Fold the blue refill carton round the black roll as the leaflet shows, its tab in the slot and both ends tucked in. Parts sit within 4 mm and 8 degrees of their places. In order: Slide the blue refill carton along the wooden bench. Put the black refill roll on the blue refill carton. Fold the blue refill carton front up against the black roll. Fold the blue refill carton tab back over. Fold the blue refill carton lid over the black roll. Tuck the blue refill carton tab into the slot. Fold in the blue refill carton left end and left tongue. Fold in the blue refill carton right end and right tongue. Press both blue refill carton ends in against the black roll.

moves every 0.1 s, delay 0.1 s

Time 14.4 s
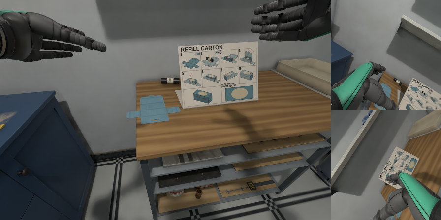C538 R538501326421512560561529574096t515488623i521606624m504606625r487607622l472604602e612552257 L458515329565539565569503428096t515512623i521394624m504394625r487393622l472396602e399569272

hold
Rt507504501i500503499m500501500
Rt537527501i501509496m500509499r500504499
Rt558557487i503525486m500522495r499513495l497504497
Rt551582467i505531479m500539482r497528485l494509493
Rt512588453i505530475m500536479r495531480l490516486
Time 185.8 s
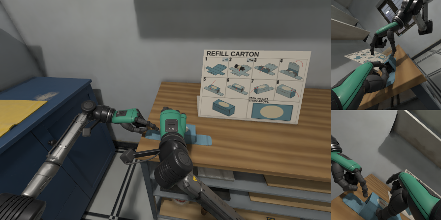C538 R501582337499574567498433574054t515500624i515594625m506544574r490540566l479539560e570601247 L474602346551586502414551496000t533422595i529390621m506459564r490462559l478463555e413587268

R521489502502490500500t500499500 L495486501498487513500
R522491505501490500500t498499500 L498487501498487512500
R519494506501492500500 L500487500498486512500
R513496505501495500500 L501488501497486511500
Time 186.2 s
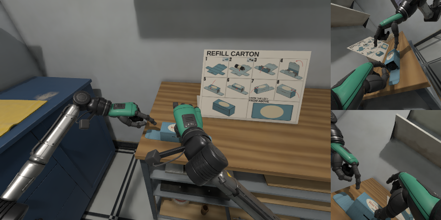C538 R509577338490572568488431571056t515498625i515595625m506544574r490540566l479539560e583597245 L472597347533594508409534478000t533422595i529390621m506459564r490462559l478463555e407584266

R507497503500497500500 L502489502496486511500
L504491502496486510500
L504493501497488508500
L504495501498491505500
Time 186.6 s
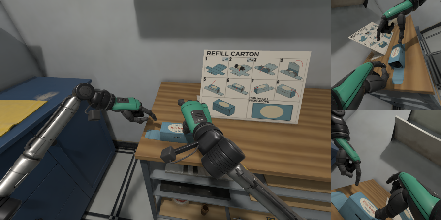C538 R512577339487572568485431571056t515498625i515595625m506544574r490540566l479539560e586595245 L472593347516598507411518457000t533422595i529390621m506459564r490462559l478463555e406581269

L502497501499495503500
hold
hold
hold
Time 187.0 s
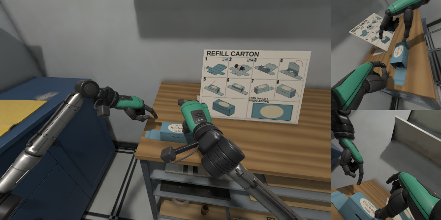C538 R511577339487572568485431571056t515498625i515595625m506544574r490540566l479539560e586595245 L473592348512599507413514452000t533422595i529390621m506459564r490462559l478463555e406580270

hold
Rt500498500i500503500
Rt500494500i500507500
Rt500491499i500509499
Rt500492498i500507498
Ri500503499
hold
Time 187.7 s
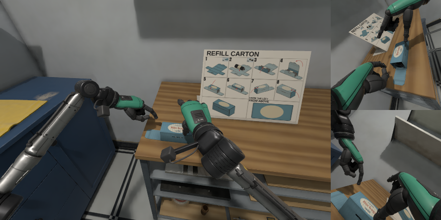C538 R511577339487572568485431571070t515489623i515604624m506544574r490540566l479539560e586595245 L473592348512599507413514452000t533422595i529390621m506459564r490462559l478463555e406580270

hold
hold
hold
hold
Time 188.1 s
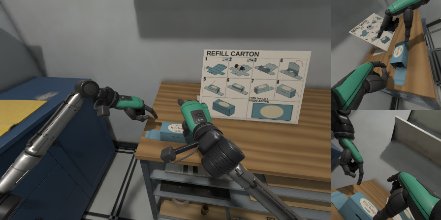C538 R511577339487572568485431571071t515488623i515605624m506544574r490540566l479539560e586595245 L473592348512599507413514452000t533422595i529390621m506459564r490462559l478463555e406580270

R500500500 Lt500502503i499500501
Lt498517517i495501501m500500502
Lt493543529i491503502m500499505r500500502l500499501
Lt488568528i491504502m501499506r500499505l500499502
Lt486573513i492503502m501498507l501499502
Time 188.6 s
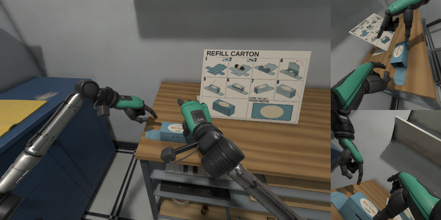C538 R511577339487572568485431571071t515488623i515605624m506544574r490540566l479539560e586595245 L473592348512599507413514452007t530448617i522391622m506459567r490462560l478462555e406580270

Lt488550501i495502501r500498504l501499504
Lt493527495m500498504r500498503
Ll500500501
Li499500500l500500501
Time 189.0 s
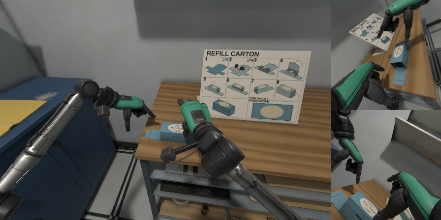C538 R511577339487572568485431571071t515488623i515605624m506544574r490540566l479539560e586595245 L473592348512599507413514452069t516509624i516394624m507457574r490460565l479461559e406580270

hold
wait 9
Rt500502501i500499500 Lt499498501i500501500
R500501501501499501500t500512502i500494502 L501500499t500488502i500506502
R500502502501498501500t500517501i500489501 L502500499499499500500t500483502i500511502
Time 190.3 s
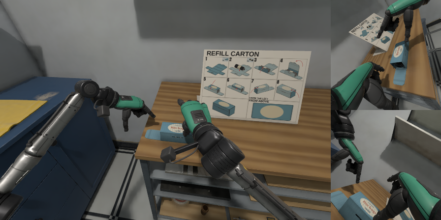C538 R511577339486572568485430570066t515491624i515601625m506544574r490540566l479539560e586595245 L473592348512599507413514452068t515509624i515396624m506457574r490460566l478461560e406580270

R501503503500498500500i500489500 L503501499499499501500i500515501
R501503503500498500500t500510499i500491499 L502501500500499501500t500490500i500512500
R501504503500498500500t500510500i500491500 L502500500500499501500t500491499i500509499
R500503502500497500500t500514500i500488500 L502500499t500488500i500510500
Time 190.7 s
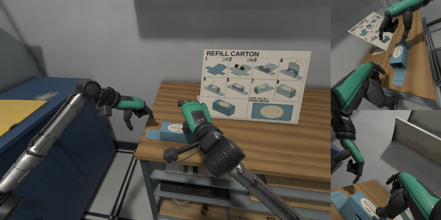C538 R511578340484571568483430570043t515508624i515588625m506544574r490540566l479539560e587595244 L474592348511599506414512450043t515492625i515412625m506457574r490460566l478461560e407580270

R500503502t500514500i500488500 L502500499499498500500t500488500i500512500
R501503503500498500500t500511500i500489500 L502501499t500489500i500512500
R501503503500497500500t500508500i500488500 L502501499500499501500t500491500i500512500
R501502503501497500500t500499500i500496500 L502501500500499501500t500492500i500512500
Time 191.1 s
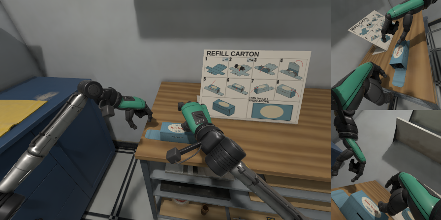C538 R512580342481572567481430569021t515522624i515574626m506544574r490540566l479539560e589594244 L475593347510599506415511448022t515479625i515427625m506457574r490460566l478461560e407580270

R501503503t501511498i502486497m500500498r500501498l500500498 L502500500t499491500i500512500
R501503503500498501500t500501500i500497500m499500500r499500500l501500500 L502500499500498500500t500489500i500506500
R500503502500497501500t500502500m500500501 Lt500495500i501506500
R501503502t500505499i500495499m501500500r499500500l501500500 L501501499t500496500i500504500
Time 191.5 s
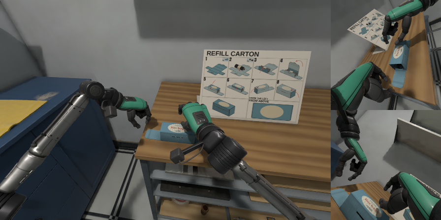C538 R512581343479571567479430568012t516527624i516566625m506543573r490540565l479539559e591593244 L475593347510599506416511447007t515469625i515437626m507457574r490460566l478461560e407581270

R501504503500498500500t499500500i499501500m500500501r500500501l500500501 L501500500500499501500t500497499i500505499l500500499
R501503503500497500500 L502500500499498501500t501491497i501509497m500500498r500500498l501499498
R501503503 L502500499500498500500t500499500i500499500m499500500r500500501l501500500
R501503503501498500500t500498501 L502502499i500498501r500500501
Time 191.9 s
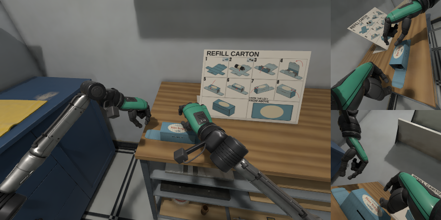C538 R512583344476571567477429567013t515527624i515567625m506543575r490540566l479539560e592592244 L476593347509599506417510445000t516463623i516445624m506456573r490460565l479461559e407581270

R501503503500497500500 L501504499500499500500m500500501l500500501
R501503503500497500500 L501505500500498500500
R501502502 L501507500500498500500
R501502501500499500500 L501508499
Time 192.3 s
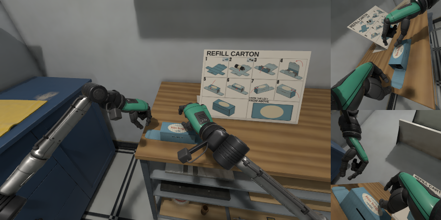C538 R512584345474571566474429566014t515526624i515567625m506543575r490540566l479539560e593591244 L477595347509599506419510443003t515466625i516441626m506456574r490460566l479461560e407582269

L501509499500498500500
L501510499
L501508499500499500500
L500506500500499500500
